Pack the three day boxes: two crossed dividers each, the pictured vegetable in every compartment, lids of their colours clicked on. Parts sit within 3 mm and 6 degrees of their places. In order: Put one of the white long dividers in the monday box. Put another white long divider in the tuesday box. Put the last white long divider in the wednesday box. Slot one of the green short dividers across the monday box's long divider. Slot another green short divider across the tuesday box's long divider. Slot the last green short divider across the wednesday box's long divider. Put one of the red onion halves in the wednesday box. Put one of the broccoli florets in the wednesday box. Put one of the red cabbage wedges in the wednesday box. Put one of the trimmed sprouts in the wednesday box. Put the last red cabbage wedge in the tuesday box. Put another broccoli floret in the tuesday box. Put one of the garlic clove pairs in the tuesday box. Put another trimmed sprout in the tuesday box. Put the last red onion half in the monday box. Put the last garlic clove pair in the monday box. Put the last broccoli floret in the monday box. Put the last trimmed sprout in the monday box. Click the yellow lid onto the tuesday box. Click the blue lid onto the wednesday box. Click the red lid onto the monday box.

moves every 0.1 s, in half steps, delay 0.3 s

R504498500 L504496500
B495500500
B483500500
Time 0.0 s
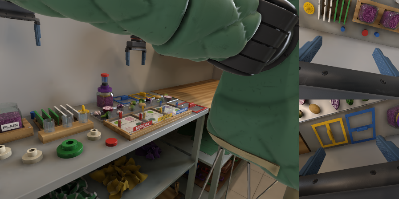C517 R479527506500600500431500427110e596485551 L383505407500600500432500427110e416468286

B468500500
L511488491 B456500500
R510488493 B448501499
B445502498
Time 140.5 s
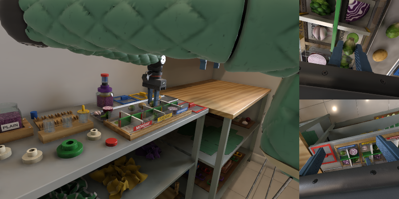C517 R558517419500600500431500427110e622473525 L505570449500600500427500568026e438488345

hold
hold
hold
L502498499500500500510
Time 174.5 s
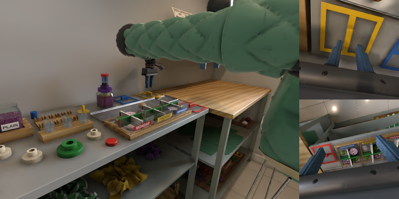C517 R558517420500600500431500427110e621473525 L500566537500600499433500426030e483494412

hold
hold
L501514497
L500532496
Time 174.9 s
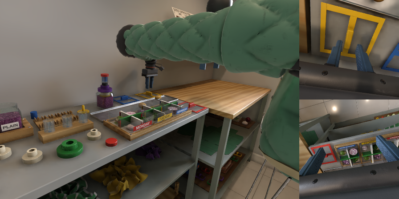C517 R558517420500600500431500427110e621473525 L501568537500600500433500426030e484495412

L502542495
L500542496
L501532497
L501518497
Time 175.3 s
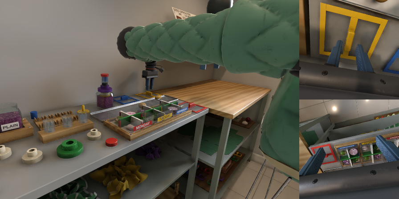C517 R558517420500600500431500427110e621473525 L501570537500600500433500426030e484497412

L503508497
hold
hold
hold
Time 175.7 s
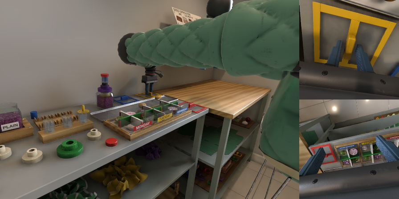C517 R558517420500600500431500427110e621473525 L501578537500600500433500426030e485502413

L500496496500500500470
hold
hold
hold
L501480497e517500514
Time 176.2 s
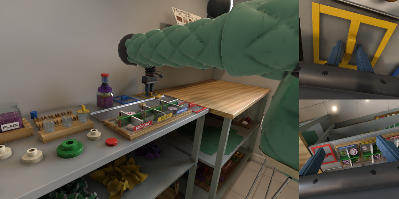C517 R558517420500600500431500427110e621473525 L501579537500600500433500426030e485502413

L501454497e514482511
L500426491500508500500
L500410480500522500500
L501420458500532500500
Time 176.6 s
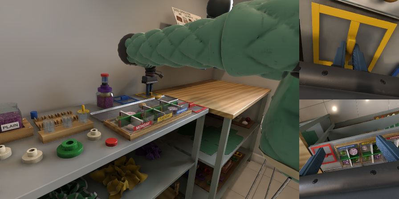C517 R558517420500600500431500427110e621473525 L501578537500600500433500426015e485501413

Re513514505 L502442436500536500500e454474461
L503468418499538498500e447482449
L503486411499538498500
L504496409499538498500
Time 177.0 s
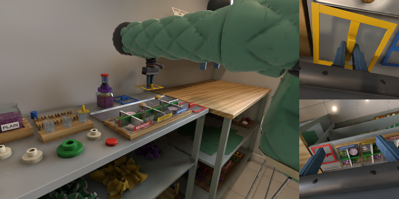C517 R558517420500600500431500427110e621473525 L501562533500600500423500436015e479492408

L505496408499538498500
L505498408497538499500
L505498408498538501500e459504446
L505498408500538500500e460502443
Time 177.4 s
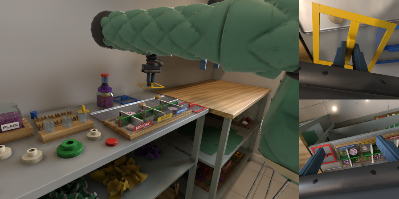C517 R558517419500600500431500427110e622474525 L502559517500600501410500457015e465488394

L505498408499538498500e462502443
L505500406497540499500
L504498409500538500500
L505502408500538500500
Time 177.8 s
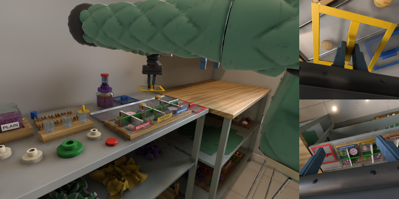C517 R558517420500600500431500427110e622473525 L503558496500600501401500488015e454486380

L504498411497538499500
L505496408497538499500e474500441
L505496408499538498500e474496435
L505496408500538500500
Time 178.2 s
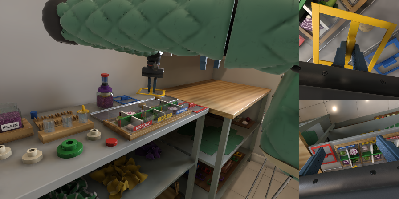C517 R558517419500600500431500427110e622473525 L504559476500600501401500517015e446486365

L504496409500538500500
L504502411497538499500
L504506415497536499500
L503510433500528500500
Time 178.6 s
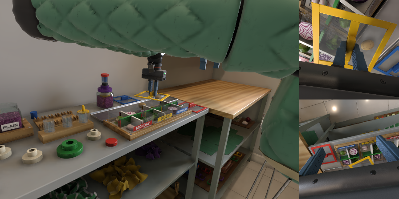C517 R558517420500600500431500427110e622473525 L505559459500600500409500541015e440485350

L503514457500516500500
L504512479
L503504492498502501500
L500498500
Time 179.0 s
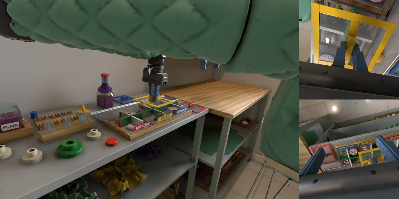C517 R558517419500600500431500427110e622474525 L506560440500600500425500566015e436486337

hold
hold
hold
hold
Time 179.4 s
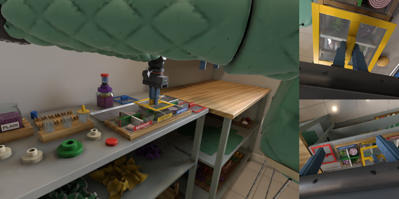C517 R558517419500600500431500427110e622474525 L506562437500600499427500568015e435487335

L504498500
hold
L502496499
hold
hold
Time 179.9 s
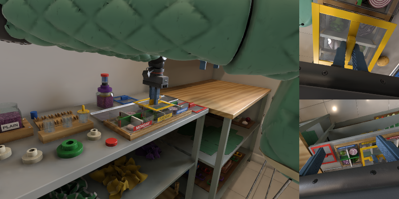C517 R558517419500600500431500427110e622474525 L506562437500600499427500568015e436487335

L501508497502502499500
L501518497e502512505
L501518497
L502514499
L502512499
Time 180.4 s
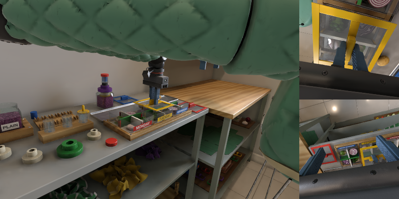C517 R558517419500600500431500427110e622473525 L506562437500600500427500568015e435488335

L502518499
L502524499
L501528497
hold
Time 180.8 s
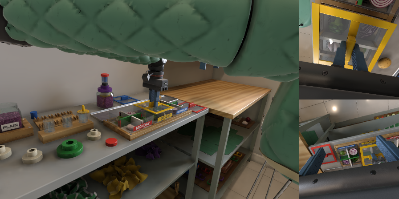C517 R558517419500600500431500427110e622474525 L506565437500600500427500569015e436488336

hold
L502514499
L502504499
L504502498
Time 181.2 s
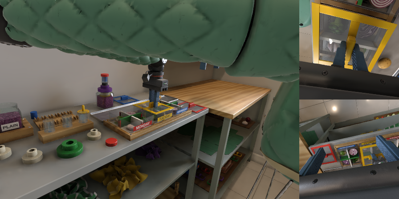C517 R558517419500600500431500427110e622474525 L506565437500600500427500569015e435489335

hold
hold
hold
hold
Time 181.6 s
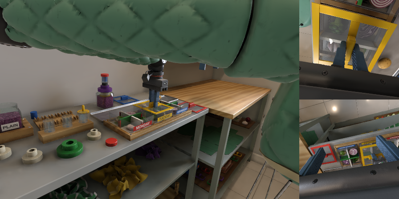C517 R558517420500600500431500427110e622474525 L506565437500600500427500569015e435489335

hold
L502496499
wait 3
L501498497500500500515
hold
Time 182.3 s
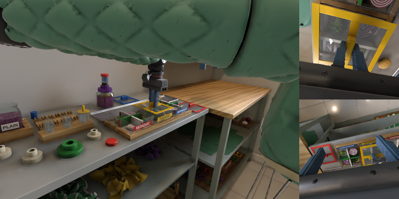C517 R558517419500600500431500427110e622474525 L506565437500600500427500569015e435489335

hold
hold
L502498499
hold
hold
